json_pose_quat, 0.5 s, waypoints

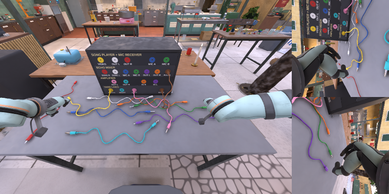R 478 -332 118, 7 -53 -85, 100 4 6, 14, tips 14 21 90, 14 58 91, 5 37 62. L 445 386 170, 25 47 -85, -91 40 -5, 14, tips 14 -21 90, 14 -58 92, 5 -37 63. Base. Head 0 35. Camera 174 0 522, 70 0 -71, 0 -100 0
{"right": {"position": [0.478, -0.332, 0.118], "rotation": [0.216, 0.672, 0.687, -0.171], "gripper": 0.014, "thumb": [0.014, 0.021, 0.090], "index": [0.014, 0.058, 0.091], "middle": [0.005, 0.037, 0.062]}, "left": {"position": [0.445, 0.386, 0.170], "rotation": [0.244, -0.530, 0.801, 0.132], "gripper": 0.014, "thumb": [0.014, -0.021, 0.090], "index": [0.014, -0.058, 0.092], "middle": [0.005, -0.037, 0.063]}, "base": [0.000, 0.000, 0.000], "head": [0.000, 0.609]}

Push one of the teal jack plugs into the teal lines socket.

{"right": {"index": [0.014, 0.058, 0.092], "middle": [0.005, 0.036, 0.062]}, "left": {"position": [0.447, 0.271, 0.151], "rotation": [0.271, -0.276, 0.921, 0.055], "thumb": [0.015, -0.021, 0.090], "index": [0.014, -0.057, 0.092]}, "head": [-0.002, 0.608]}
